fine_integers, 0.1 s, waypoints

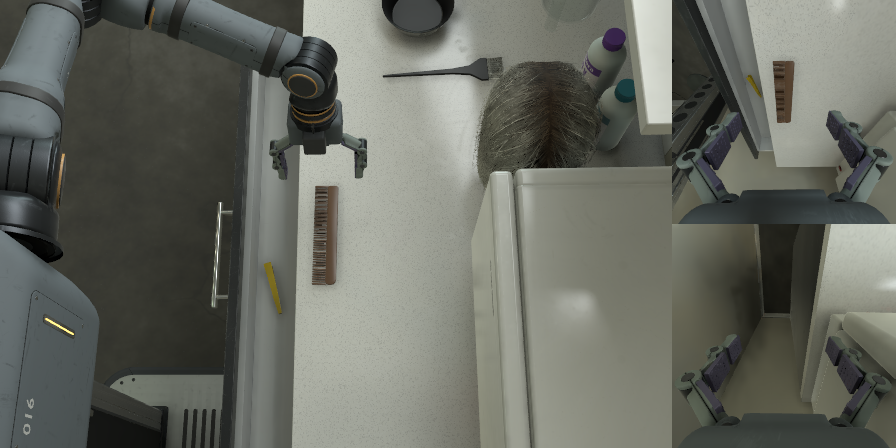R 641 -216 105, 0 0 -100, 0 100 0, 106. L 377 378 117, 0 -28 -96, 100 0 0, 106. Camera 483 -124 1311, -6 33 -94, 100 1 -7
64082,-21565,10484,-1,-31395,33,10595,37700,37830,11682,20708,20771,-2956,10599

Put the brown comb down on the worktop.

done
